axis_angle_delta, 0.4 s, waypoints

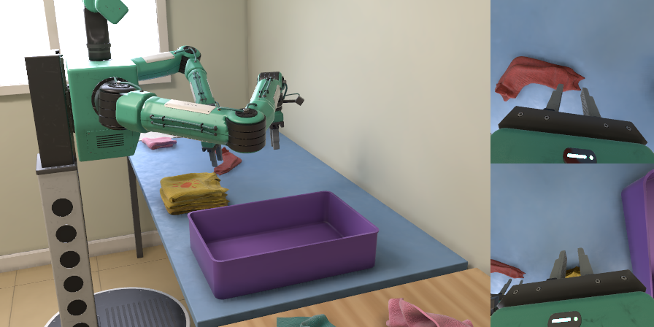R 575 -213 210, 8 0 -100, -18 -98 -2, 23. L 465 116 57, 18 17 -97, -67 -70 -25, 36. Base. Camera -58 -1732 740, 31 89 -34, 94 -33 -2

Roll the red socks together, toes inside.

right position: 0.0 0.0 0.0
left position: 0.4 0.6 -4.1; rotation: -0.66 0.75 0.00 7.8
base: 0.0 0.0 0.0
